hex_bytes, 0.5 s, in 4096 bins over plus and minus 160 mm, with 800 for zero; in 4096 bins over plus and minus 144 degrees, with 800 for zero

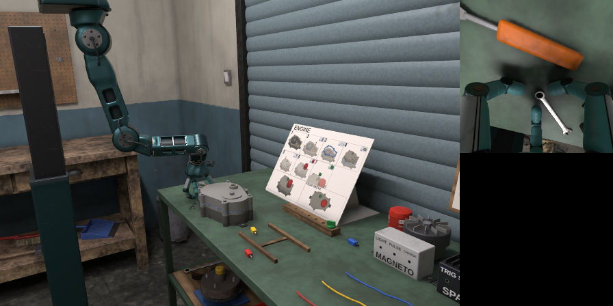R -151 520 1410, 0 100 0, 33 0 -94, 41, tips 0 -28 136, 25 14 137, -25 14 137. Base. Camera 520, -1 24 97, 100 5 0

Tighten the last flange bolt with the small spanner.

8028017F2800800800B9A800800800800800800800800800800800800
